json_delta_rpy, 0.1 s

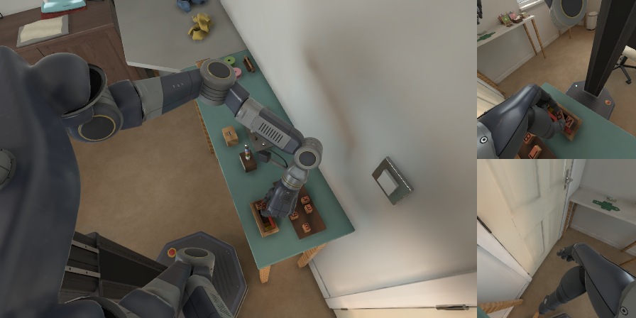R 345 -328 239, 41 26 -87, 19 -96 -20, 96, tips 15 -12 123, 21 106 124, 4 106 125, -13 107 122, -28 104 102. L 392 31 82, -27 31 -91, 52 84 14, 8, tips 16 -30 124, 17 -62 126, 7 -45 63, -10 -43 56, -22 -41 51. Base. Camera 281 -225 855, 10 49 -86, 94 -32 -8

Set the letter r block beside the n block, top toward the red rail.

{"left": {"position": {"x": -2.0, "y": -0.5, "z": -0.1}, "rotation": {"roll": 0.3, "pitch": -0.3, "yaw": -8.2}, "grip": 0.00}}
